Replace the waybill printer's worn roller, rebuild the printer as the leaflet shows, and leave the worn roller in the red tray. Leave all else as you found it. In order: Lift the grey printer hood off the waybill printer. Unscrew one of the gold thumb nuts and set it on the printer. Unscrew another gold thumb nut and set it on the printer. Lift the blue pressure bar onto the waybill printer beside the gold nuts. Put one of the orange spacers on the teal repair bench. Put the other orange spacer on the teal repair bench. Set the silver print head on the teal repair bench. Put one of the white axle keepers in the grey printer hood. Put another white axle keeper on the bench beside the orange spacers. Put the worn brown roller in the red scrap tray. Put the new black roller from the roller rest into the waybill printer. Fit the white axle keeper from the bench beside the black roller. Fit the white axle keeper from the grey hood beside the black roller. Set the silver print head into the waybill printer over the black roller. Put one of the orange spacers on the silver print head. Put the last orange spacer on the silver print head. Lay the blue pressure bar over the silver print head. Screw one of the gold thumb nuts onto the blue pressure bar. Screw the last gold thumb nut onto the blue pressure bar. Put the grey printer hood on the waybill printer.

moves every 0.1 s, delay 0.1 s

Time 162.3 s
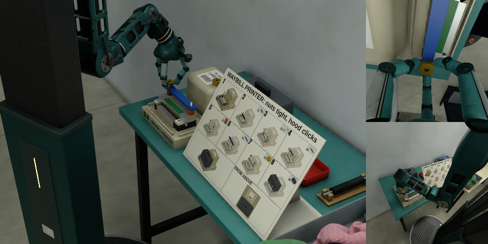C534 R490717634499600500400499492030t500476652i521512652m480511652e440666574

R500500501500553500500t500503500i497498500m503498500
R500500501499553500500t500504500i496498500m504498500
R500500500499540501500t500504500i496498500
R500500500499500501500t500500499i499499499m501499499
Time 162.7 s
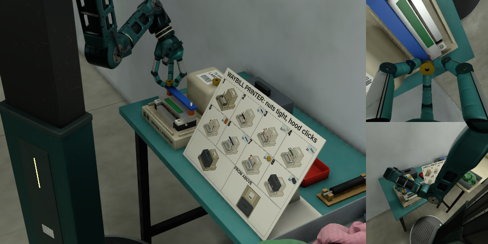C534 R490717634501600501423500564027t500479652i520511653m482511653e446665586

R500500500499463501500t500503498i493496497m506496497
R500500500500449500500t500507497i489494495m510494495
R500500499501447500500t500510496i487492493m512493494
R500500499501447500500i487492493
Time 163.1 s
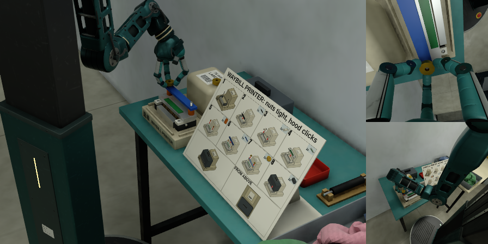C534 R490717635499600500404500529025t500479651i519511652m483510652e444666581

R500500500501448500500t500506498i492495496m508496496
R501499500501449500500t500501500i498499500m502499500
R501499500501457499500t500499500i501501500m499500500
R501500500501492499500t500498500i502501500m499501500
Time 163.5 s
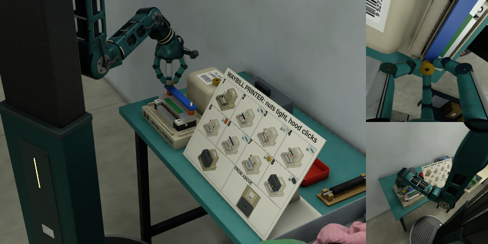C534 R490717634499600499412499452025t500479652i519511652m483510652e438666572

R500500500501529500500t500497500i502501500m499501500
R500500500500546501500m499500499
R501500501500551500500t500499500
R500500501500553500500t500501500
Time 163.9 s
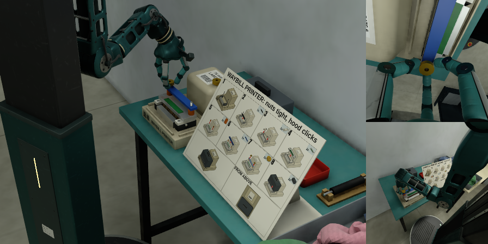C534 R490717634499600500401499483031t500476652i521512652m480511652e439666573

R500500501499554500500t500500501i499499500m500500501
R500500500499553500500t500503501i496498500m503498501
R500500500499552501500t500504501
R500500500499535501500t500503500i498499500m501499500
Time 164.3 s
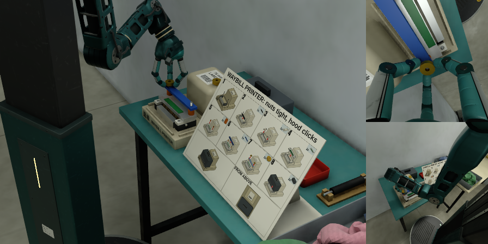C534 R490717634500600501414500551029t500477653i520511653m481511653e445666584

R500500500499514501500t500503498i496497497m504498497
Rt500506496i490494495m509495495
Rt500507496m510495495
R500499501500498500500t500506497m509495496
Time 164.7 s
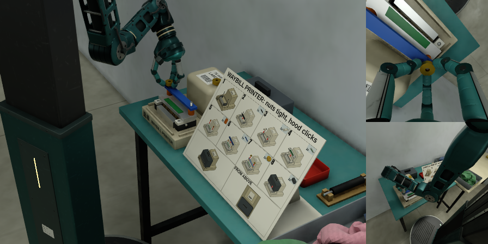C534 R490717634500600500435500576025t500480652i518511652m482510652e448665589

R500499501500481500500
R499499501500461500500i490494495
R499499500501450500500m509495496
R499499500501447500500t500508497i488493494m510494495
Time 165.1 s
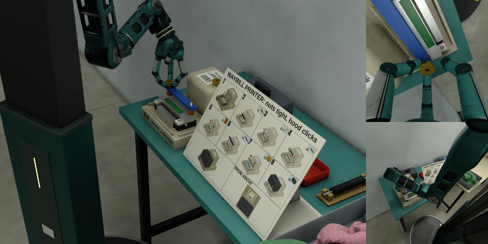C534 R490717634499600500416500554024t500479652i518510652m483510652e446665585

R499499500501447500500t500509496i487492493m512494494
R500499500501447500500t500508497i489494495m510494495
R500499500501449499500t500503499i495497498m504498498
R499499499501451499500t500499500i501500500m499500500
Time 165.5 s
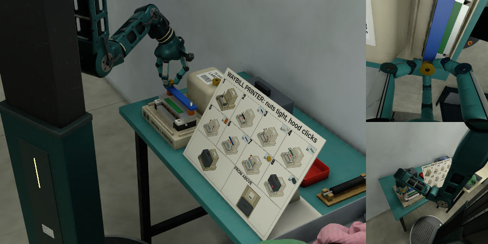C534 R490717634499600499405499467024t500480652i518510652m483510652e440666574

R500499499501477500500t500498500
R500500500501517500500t500498500i502501500m499501500
R500501500500542500500t500498500m499501500
R500500501500550500500
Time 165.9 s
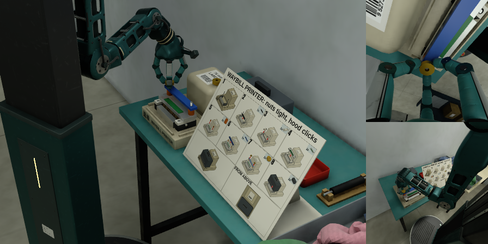C534 R490717634499600500409499458028t500477652i520511652m481511652e438666571

R500500501500552500500
R500500500499553500500i501501500m498501500
R500500500499553500500t500504500i496498500m504498500
R500500500499553501500m504498500
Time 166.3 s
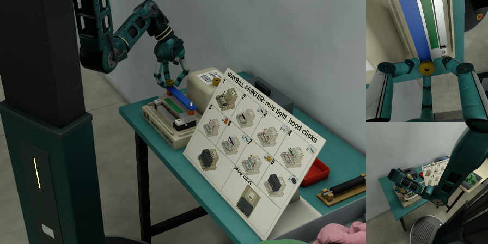C534 R490717634500600501406500535031t500476652i521512652m480512652e443666580

R500500500499533501500
R500500500499491500500t500501500i498499499m502499499
R500500500500459500500t500505498i492496496m506496497
R500500500500448501500t500509496i487492493m511494494
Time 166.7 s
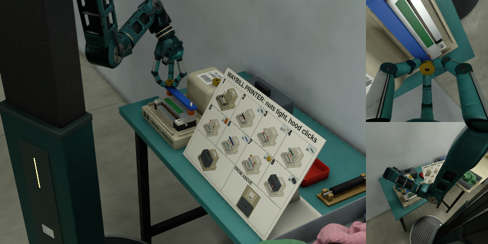C534 R490717634500600500415500552026t500478653i519511653m482510652e446665586

R500500499500447500500t500511495i486492492m512493493
R500500499500447500500t500509496i486492493
R501499500501448500500m512493494
R500500500501450500500i488493495
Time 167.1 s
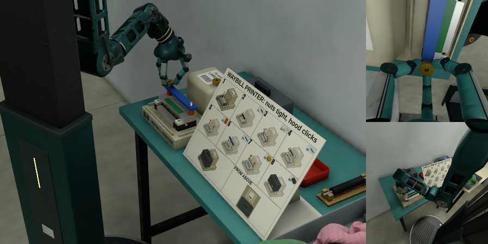C534 R490717634499600499403499476024t500480652i517510651m483510652e441666575

R500499500501456499500i488493494
R501497499501475499500
R501496500
hold
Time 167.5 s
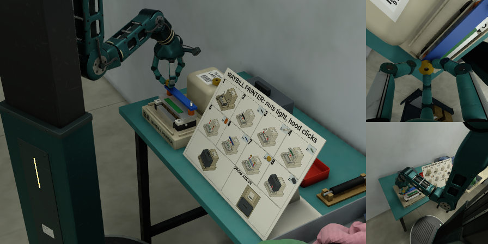C534 R490717634500600499426499432023t500479652i517510652m483510652e437666571

hold
R501499501t500507497i493496496m508495496
R501502501500503500500t500502499i499499499m502499499
R500503501500520500500t500499500i501501500m499500500
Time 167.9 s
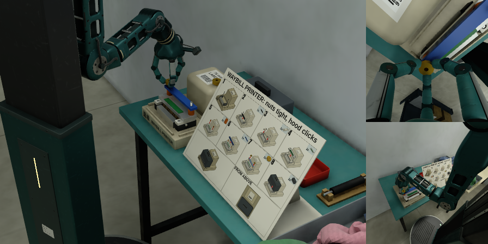C534 R490716634500600500426500432024t500479652i517510651m483510652e437666571

R500502501500538501500t500498500i501501500m499501500
R501501501500548501500t500498500i502501500m499501500
R501501500500552500500t500498500m498501500
R500500500499554500500t500499500i501501500
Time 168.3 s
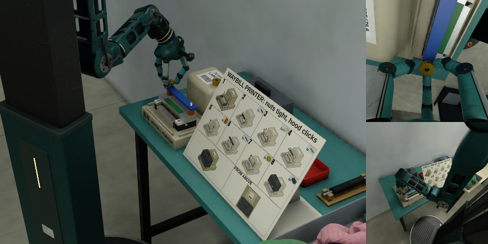C534 R490717634499600500404499473028t500477652i519511652m481511652e439666573

R499500500499554500500t500501500i500500501m501500500
R499500500499553500500t500504500i497499501m504498500
R500500500499550501500t500504500
R500500500499518501500t500504500i496497500m504498500
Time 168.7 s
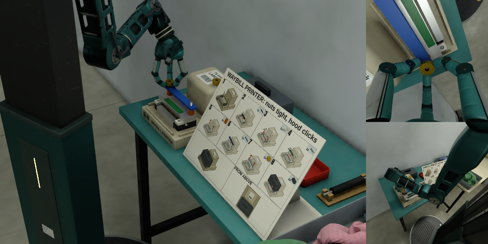C534 R490717634500600501414499551029t500477652i520511652m481511652e445666584

R500500500499475500500t500501500i497499499m501499500
R500500500499453500500t500505498i492495496m505497497
R499500499499448500500t500510496i487492493m510494495
R500500499500447500500t500511495i485491492m513493493
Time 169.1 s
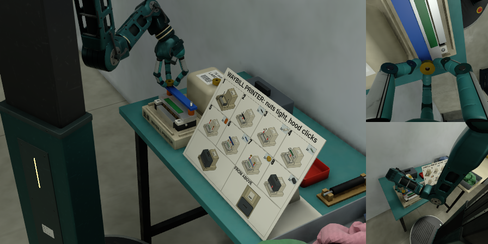C534 R490717635499600500404499527025t500479652i519511653m483510652e444666582

R501500499501447500500
R501500500501449500500
R499500499501451500500
R500499499501464499500t500508496
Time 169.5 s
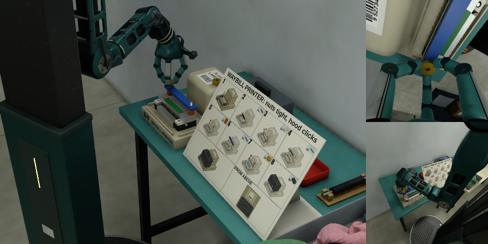C534 R490717635499600499413499451023t500481652i518511652m483510652e439666573

R501497500501484499500
R501497501
R501497501500499501500
hold
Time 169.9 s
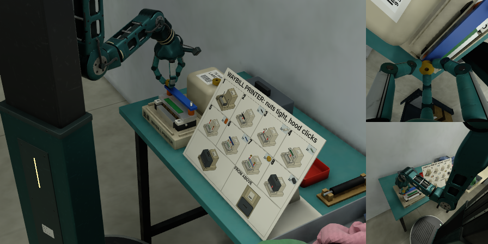C534 R490717634500600500426500432024t500480652i517510652m483510652e437666571

hold
R500499500
R500493500
R502486501500502500500
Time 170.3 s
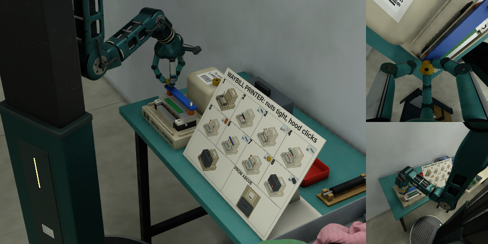C534 R490716634500600500427500432023t500480652i517510652m483510652e437666571

R509476503500509500500t500508497i489494495m512493494
R517469504500517500500t500506497i492496496m510494495
R524471506500524500500t500507497i491495496
R529479508499529500500t500508496i490495495m512493494
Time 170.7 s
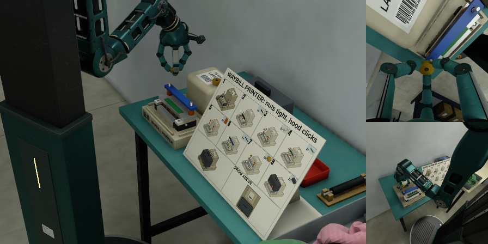C534 R495704636500600501416500446024t500479652i517510652m483510652e440666575

R532488509499531500500t500510496i488494494m513492493
R531496508500531500500i487493494
R524511506500525500500i488493494
R517522504499517500500m513492493
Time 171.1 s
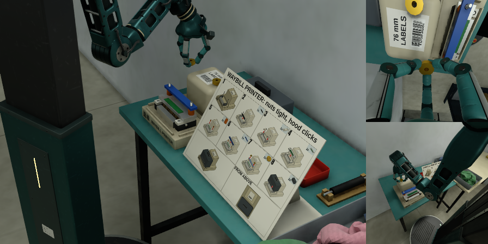C534 R507700639500600501401500485023t500480652i517510652m483510652e450665588

R509522502499509500500m513492493
R502515501t500508497i491495496m510494495
R499507500t500503499i497498499m503498499
Rt500499500i501500500m499500500
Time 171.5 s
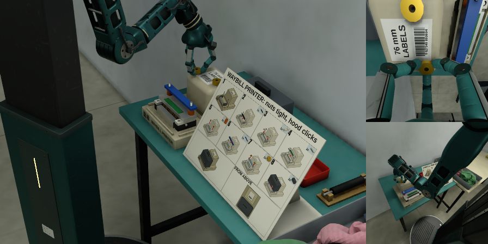C534 R512709640499600500400499501024t500479652i517510652m483510652e453664591

Rt500499500i501501500m499501500
R500501500t500498500i501501500m499501500
Rt500498500i502501500m498501500
hold
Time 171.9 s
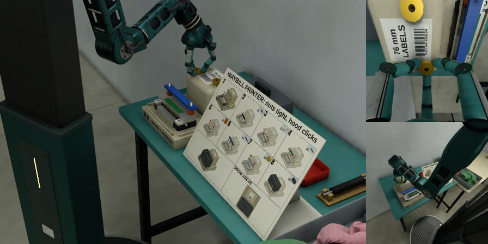C534 R512709640499600500400499501028t500477652i519511652m481511652e453664591

hold
Ri502501500m499501500
Rt500499500
Rm499501500
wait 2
R500493500
R499485499500501500500
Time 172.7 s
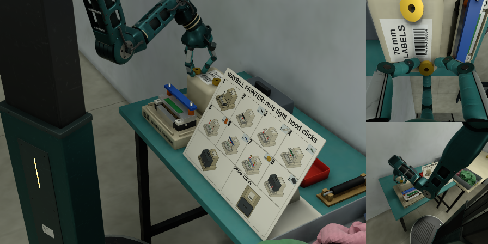C534 R512709640499600500400499501033t500475652i522512652m478512652e453664591

R496474493500506500500
R491468484500512500500
R484474472500521500500
R479486463500528500500
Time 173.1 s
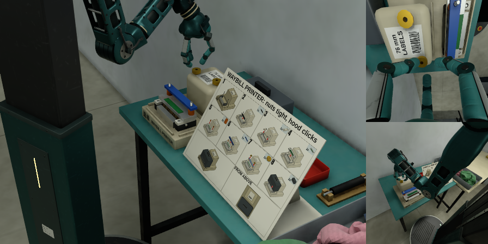C534 R509698635500600500401500514033t500475652i522513652m478512652e453664591

R478502463500527500500
R482516469499523501500
R490520481499514501500
R497516493499505501500
